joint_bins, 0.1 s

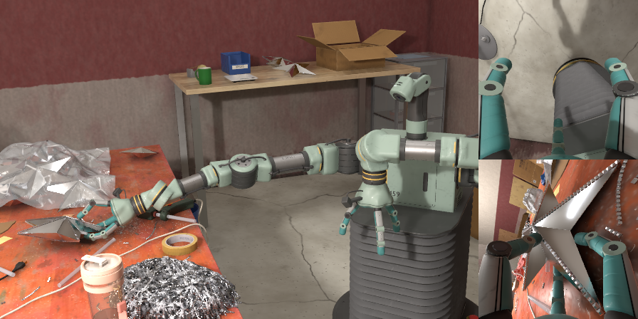R joints 92 51 -118 22 60 -20 -106, 675 -814 735, 66 -69 -29, -13 27 -95, 57, tips 0 -37 147, 32 18 147, -31 18 147. L joints 115 12 -94 93 -102 110 -46, 452 -7 763, 0 0 -100, 0 -100 0, 142, tips 0 82 147, 71 -41 147, -71 -41 147. Torso joints 13. Camera 1718 365 1378, -82 -49 -29, -50 86 -5

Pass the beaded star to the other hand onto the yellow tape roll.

127 128 128 127 129 129 126 84 128 130 128 126 127 128 130 127 128 128 128 128 128 128 128 128 255 128 128 128 128 128 128 128 128 128 128
